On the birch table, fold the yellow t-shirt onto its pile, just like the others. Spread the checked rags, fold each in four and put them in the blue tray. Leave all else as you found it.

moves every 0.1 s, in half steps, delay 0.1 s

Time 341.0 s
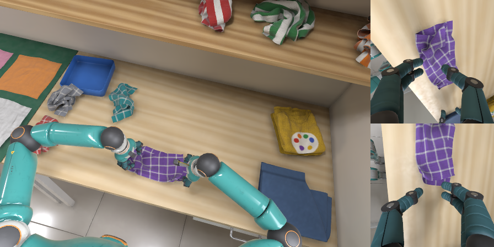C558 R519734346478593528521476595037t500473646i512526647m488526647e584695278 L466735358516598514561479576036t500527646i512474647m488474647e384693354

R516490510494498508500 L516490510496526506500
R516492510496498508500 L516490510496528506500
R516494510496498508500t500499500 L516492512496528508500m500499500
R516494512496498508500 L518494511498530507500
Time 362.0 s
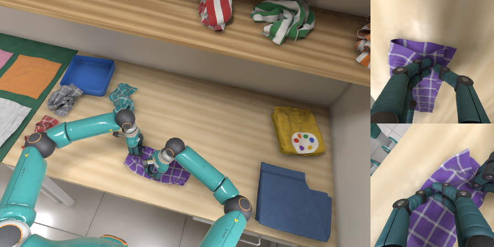C558 R481759354458591497463486592000t500492645i512508646m488508645e558716305 L466757378513599496521502598003t500511645i512490647m488490647e389704353

R501494497 L500488500
R502490499 L500488500i500499500
R502486499t500499500 L500486500
R504484499t500498500i500502500m500501500 L500486500t500501500m500499500
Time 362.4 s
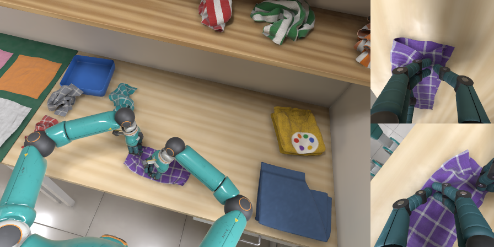C558 R481757354458591496463487592000t500491645i512508646m488509646e558716305 L466755378513599496521502598003t500511645i512490646m488490647e389702353

R506484500t500497500 L500484500
R506484500t500497500i500503500m500502500 L500486500t500502500i500499500
R506484498i500502501 L500486500t500501500m500499500
R508482498t500498500i500502500m500502500 L500486500t500502500i500498500m500498500
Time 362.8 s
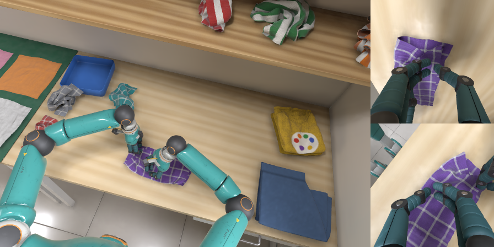C558 R482754354458591496463487592005t500488645i512510646m488511646e559714305 L466752378513599496521502598006t500512645i512489647m488489647e389701354

R512480498i500502500 L500486500500502500500t500501500
R516480499500502500500t500498500i500503500m500502500 L499486498500504500500t500502500i500498500m500498500
R525480500500506500500t500498500 L501486497501508502500
R536478501500510500500t500497500i500503500m500503500 L504484494501512502500t500502500i500498500m500498500
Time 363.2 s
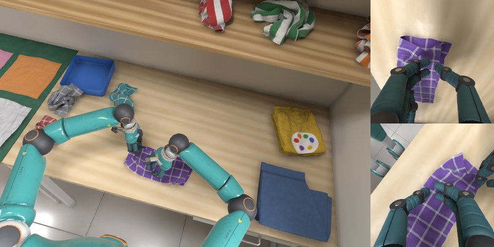C558 R485749353458591497464487592009t500486646i512513646m488513646e562712303 L466748377513599495523501597009t500514645i512487647m488487647e389699354

R547476502500512500500i500502500 L508486491501518502500t500502500i500497500m500497500
R556476503500514500500t500497500i500502500m500503500 L507486489503522501500t500502500
R562476503498518501500t500497500i500503500m500503500 L507486489503524503500t500503500i500497500m500497500
R564476503497520499500 L509486489503526503500
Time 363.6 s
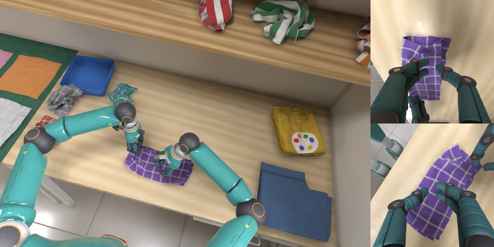C558 R495744354458591501473486595015t500483646i512515646m488516646e569708297 L468745376511599495537500593014t500516646i512485647m488485647e391697354

R564476505499518498500t500497500i500504500m500503500 L511488488501530504500t500504500i500496500m500496500
R563476505500518500500m500503500 L510490486501530504500t500502500i500498500m500498500
R560476504500518500500t500497500i500503500m500503500 L510492486503530501500t500503500i500496500m500496500
R556478503500518500500i500502500m500503500 L510492486503530501500i500498500m500498500
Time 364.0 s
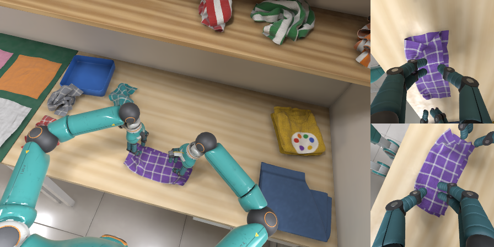C558 R509738355458591507487487598022t500480646i512519646m488519646e576704290 L470742373507600495556500583021t500520646i512482647m488482647e395695355

R547480504500516500500t500497500i500503500m500503500 L511494488501530504500t500503500i500497500m500497500
R540482506500512500500e515478482 L513496489501528504500
R535482506500510500500t500498500i500503500m500502500 L514498491503528501500t500503500i500497500m500497500
R533480504500510500500t500498500m500502500 L512498490503530501500
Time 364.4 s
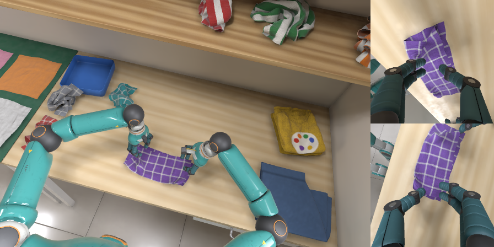C558 R519734356459590511498487599028t500477646i512522646m488522646e579700286 L472741370504600495573500569027t500523646i512479647m488479647e398694355

R532482502500512500500t500498500i500502500m500502500 L513498489503530501500t500502500i500498500m500498500
R530484503502510499500t500498500i500502500m500502500 L516498491503530501500t500502500i500498500m500498500
R528486504502510499500 L516498491503532501500
R527486504500510500500t500498500i500502500m500502500 L516498491501534502500t500502500i500498500m500498500
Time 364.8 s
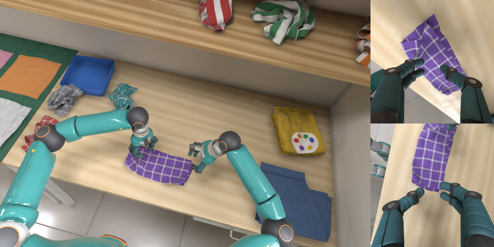C558 R526730356460590515506486599032t500475646i512524646m488524646e582698283 L475741368502600497587500550032t500525646i512476647m488476647e402693355

R525486505500508500500 L514498491501534502500
R524486503502508499500m500502500 L516500491503532501500t500502500i500498500m500498500
R521488502502508499500t500499500i500501500m500501500 L516500491502532499500t500501500
R520488502501506502500t500499500i500501500m500501500 L516498491502532499500t500501500
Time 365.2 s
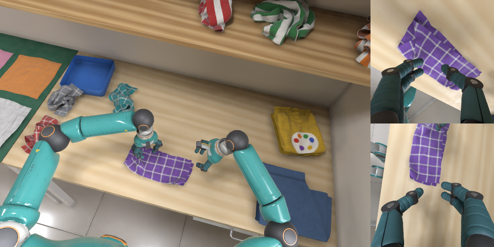C558 R532727357461590519513485598036t500473646i512526647m488526647e583696280 L479741366500600498596500527036t500527646i512474647m488474647e406693354

R516490503501506502500 L515498493503532501500
R516492503502506499500t500499500i500501500m500501500 L515500493501530502500t500501500i500499500m500499500
R514492504502506499500 L515500493501528502500
R511492503t500499500i500501500m500501500 L512500492502528499500t500501500
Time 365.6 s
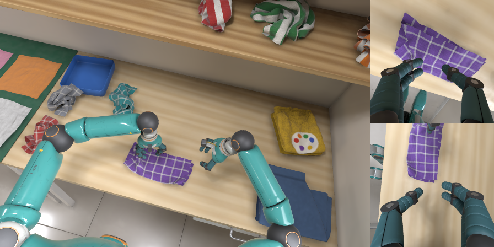C558 R535725358461590521517484597038t500472646i512527647m488527647e584695279 L482740365499600499600501504038t500528646i512473647m488473647e409692354

R509492503500504500500 L513500494502526499500
R509492503500504500500 L511500494500524500500
R507494502502504499500 L511500494501520502500
R506496500 L509500495501518502500
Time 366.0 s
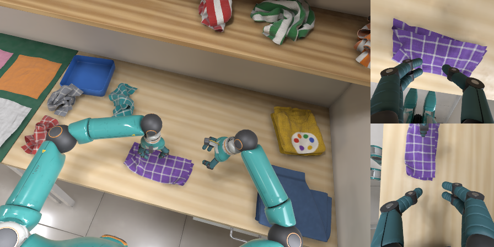C558 R537723358462590523520484597039t500471646i512527647m488527647e584694278 L484740363499600500599501485039t500529646i512473647m488473647e412692353

R504498501500502500500 L506500498500512500500
L502500499
hold
hold
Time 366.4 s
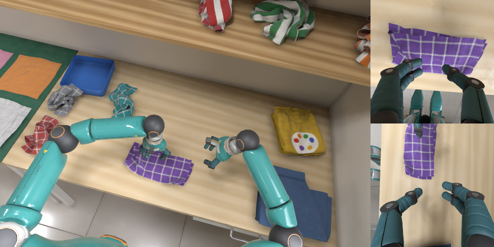C558 R538723359462590523521484596039t500471646i512527647m488527647e584694278 L485740363498600500597502478039t500529646i512473647m488473647e413691353

L506532498500502500500
L510566497500504500500
L511582494500506500500
L511574494502506499500
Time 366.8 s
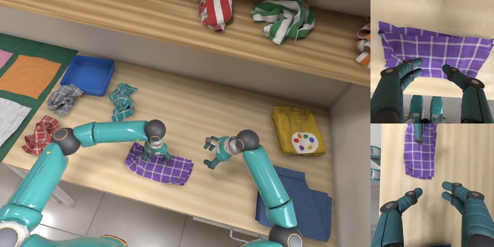C558 R538723359462590523521484596039t500471646i512527647m488527647e584694278 L487752362498600500597502475039t500529646i512473647m488473647e414697353

L505546496
L502516499
hold
hold
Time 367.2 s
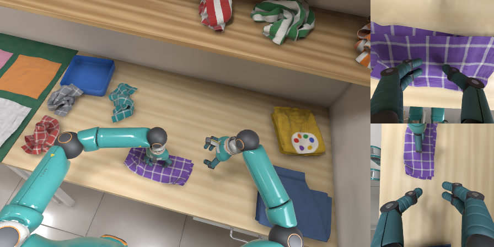C558 R538723359462590523521484596039t500471646i512527647m488527647e584694278 L488758362498600501596502474039t500529646i512473647m488473647e414700352

hold
L500502500
L500504500
L500506500
L500508500
L500508500
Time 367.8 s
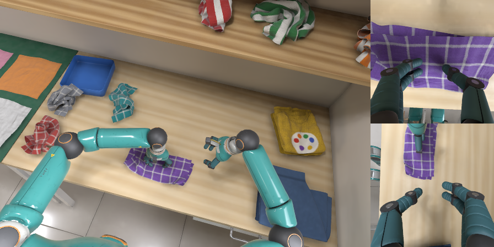C558 R538723359462590523521484596039t500471646i512527647m488527647e584694278 L488759362498600501596502474039t500529646i512473647m488473647e414701352

L500506500
L500506500
L500508500
hold
L498508501
hold
Lm500500499
hold
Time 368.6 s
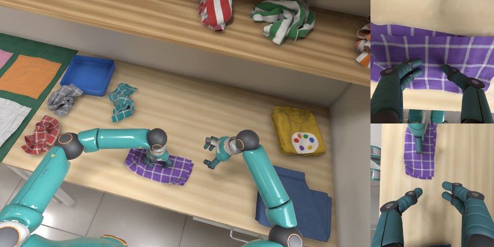C558 R538723358462590523521484596039t500471646i512527647m488527647e584694278 L488760362499600501596501474039t500528645i512472647m488473646e414701352

hold
Lt500498500i500502500m500501500
L498506501t500494499i500505499m500504500
Lt500491498i500507498m500507499
Lt500491498i500507499m500507499
Lt500492498i500507499m500507499
L499506498t500496500m500504500
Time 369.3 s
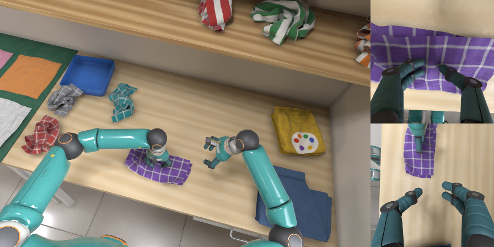C558 R538723359462590523521484596039t500471646i512527647m488527647e584694278 L488760362499600501597502474024t500520644i512479645m488479645e414702352

Lt500499500i500502500
Lt500501501i500501501
L500506500t500502501i500500501m500500501
Lm500499501
Lt500502501i500499501
Lt500504501i500498501m500498501
Lt500505501i500496501m500496501
Lt500506501
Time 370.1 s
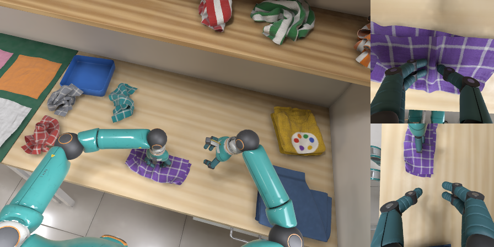C558 R538723358462590524521484596039t500471646i512527647m488527647e584694278 L488760362498600501597502474021t500519644i512481646m488481645e414702352

Lt500504501i500497501m500498501
Lt500503502m500498502
Lt500500501i500500501m500500501
L498506501t500493498i500505499m500505499
Lt500486495i500511497m500511497
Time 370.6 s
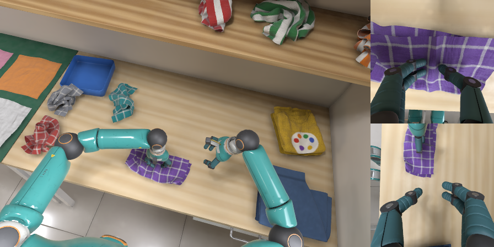C558 R538723358462590523521484596039t500471646i512527647m488527647e584694278 L488760362499600501596502474023t500521645i512480646m488480646e414702352

Lm500510497
Lt500491497i500508498m500508498
Lt500497500i500504500m500504500
L500504500t500501502i500501501m500500501
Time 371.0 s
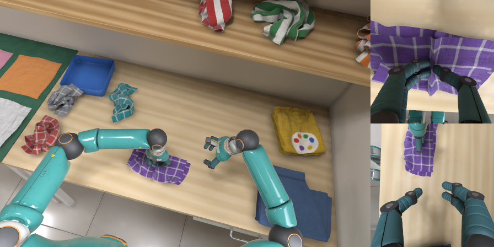C558 R538723359462590523521484596039t500471646i512527647m488527647e584694278 L488760362498600501597502474002t500509641i512490644m488490644e414702352

L500506500t500503502i500500501
Lt500503502i500499501m500499501
Lt500503502m500498502
Lt500503502i500498502
Lt500504502i500497502m500496502
Lt500505502i500496502
L500508500t500505502i500495502m500495502
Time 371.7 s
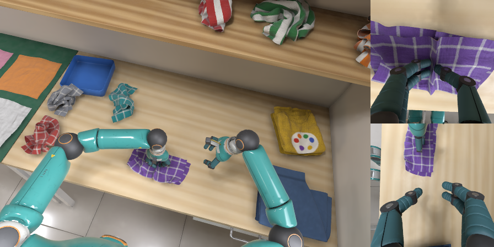C558 R538723358462590524521484596039t500471646i512527647m488527647e584694278 L488760362499600501596502474007t500513644i512489645m488489645e414702352

Lt500502501i500498501m500498501
L498506501t500497500i500502500m500502500
Lt500493498i500505499m500505499
Lt500492497i500506498m500505498
Lt500490495i500508497m500508497
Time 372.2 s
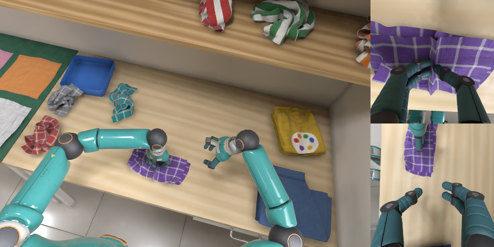C558 R538723359462590523521484596039t500471646i512527647m488527647e584694278 L488760362498600501597502474001t500509643i512491645m488491645e414702352

Lt500492497i500507498m500507498
Lt500487494i500511496m500511496
L500506500t500485492i500512495m500513495
Lt500478488i500517492m500518492
Lt500477486i500519491m500519491
hold
Lt500476486
Lm500520491
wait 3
Lm500520490
hold
hold
L500500500
L500492500
L500484500
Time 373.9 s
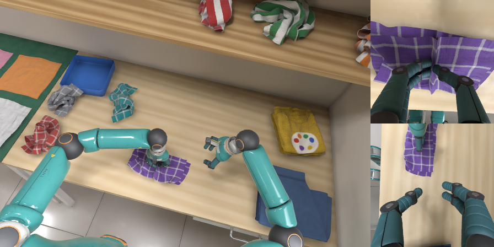C558 R538723359462590523521484596039t500471646i512527647m488527647e584694278 L488759362498600501596502474000t500508643i512492645m488491645e414701352

L500478500
L500472500
L500468500
L500466500
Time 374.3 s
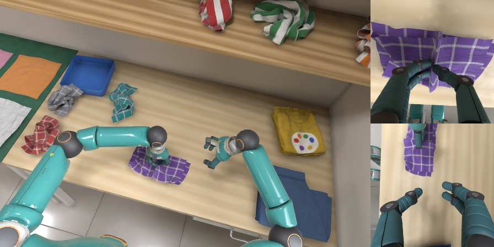C558 R538723359462590523521484596039t500471646i512527647m488527647e584694278 L488754362498600501596502474000t500508643i512492645m488491645e414698352

L500464500i500519490
L500462500
L500460500
L500458500
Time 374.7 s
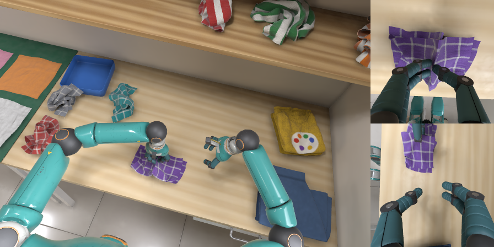C558 R538723359462590523521484596039t500471646i512527647m488527647e584694278 L488745362498600501596502474000t500508643i512492645m488491645e414694353

L500458500
L499458503
L499456503
L497458503
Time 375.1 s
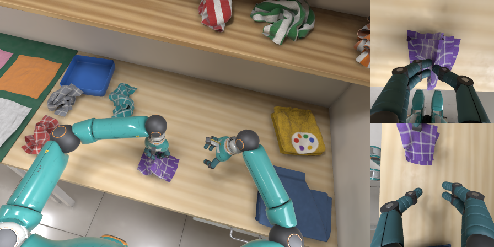C558 R538723359462590523521484596039t500471646i512527647m488527647e584694278 L487736362498600501596502474000t500508643i512492645m488491645e415689353

L497458503
L497460503e497468499
L499462503e499460498
L499466503e497466497
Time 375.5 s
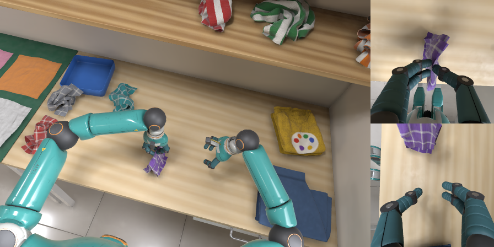C558 R538723359462590523521484596039t500471646i512527647m488527647e584694278 L487727363498600501597502474000t500508643i512492645m488491645e414682353

L496470501
L496474501
L498480501e501478497
L501486502
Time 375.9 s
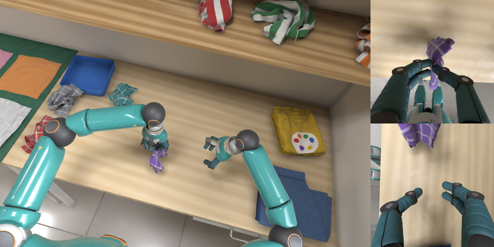C558 R538723359462590523521484596039t500471646i512527647m488527647e584694278 L486722363498600501596502474000t500508643i512492645m488491645e414677352

hold
hold
hold
hold
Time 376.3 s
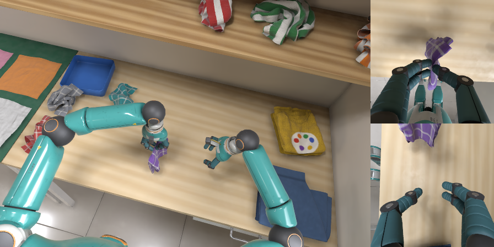C558 R538723359462590523521484596039t500471646i512527647m488527647e584694278 L486721363498600501597502474000t500508643i512492645m488491645e414676352

hold
hold
hold
hold
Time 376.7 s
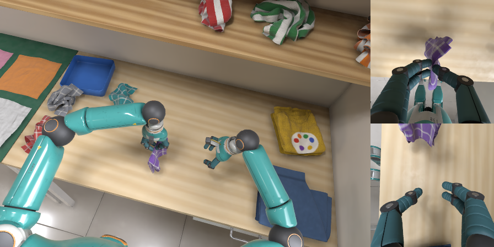C558 R538723359462590523521484596039t500471646i512527647m488527647e584694278 L486721363498600501597502474000t500508643i512492645m488491645e414676352

hold
hold
hold
hold
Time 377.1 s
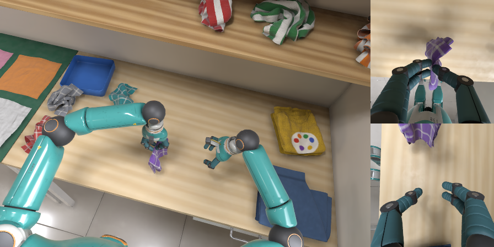C558 R538723359462590523521484596039t500471646i512527647m488527647e584694278 L486721363498600501597502474000t500508643i512492645m488491645e414676352

hold
hold
hold
hold
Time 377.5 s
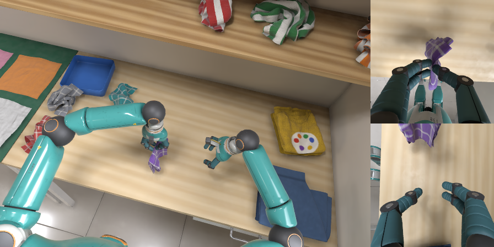C558 R538723359462590523521484596039t500471646i512527647m488527647e584694278 L486721363498600501597502474000t500508643i512492645m488491645e414676352

hold
hold
hold
hold
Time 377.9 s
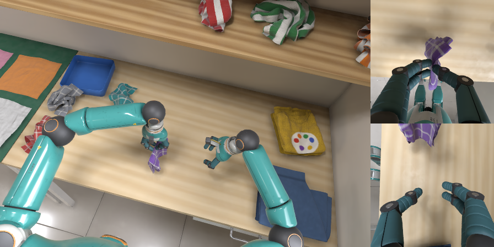C558 R538723359462590523521484596039t500471646i512527647m488527647e584694278 L486721363498600501597502474000t500508643i512492645m488491645e414676352

hold
hold
hold
L497496503499498498500
L495492504499494498500
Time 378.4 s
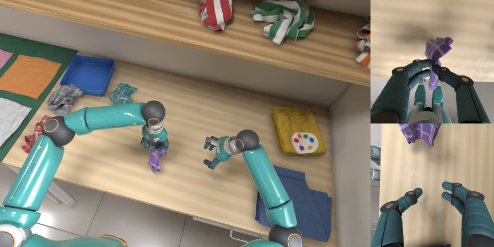C558 R538723359462590523521484596039t500471646i512527647m488527647e584694278 L486721363498600501597502474000t500508643i512492645m488491645e414676352

L494488506499490496500
L492486509499488496500
L490486509499488496500
L488486510499486496500
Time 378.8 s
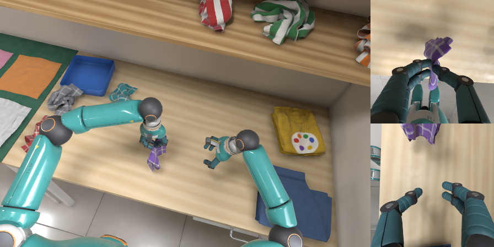C558 R538723359462590523521484596039t500471646i512527647m488527647e584694278 L485718365501600500598499481000t500508643i512492645m488491645e411675352

L488484510500484494500
L487484512500484494500
L485484513501484496500
L485482513498482494500
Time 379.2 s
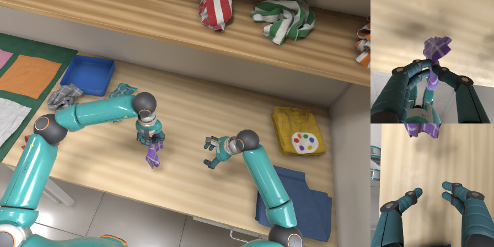C558 R538723359462590523521484596039t500471646i512527647m488527647e584694278 L482715367505600500600495493000t500508643i512492645m488491645e407674353

L481482514500480494500
L480484515500480494500
L480486515500480494500
L479486513500478494500
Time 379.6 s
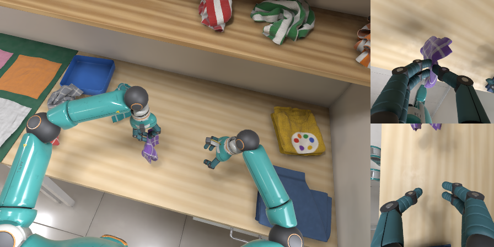C558 R538723359462590523521484596039t500471646i512527647m488527647e584694278 L478711370510600501599490508000t500508643i512492645m488491645e401673353

L477488514500478494500
L476490516500478494500
L474492517500476494500
L471494515502476493500
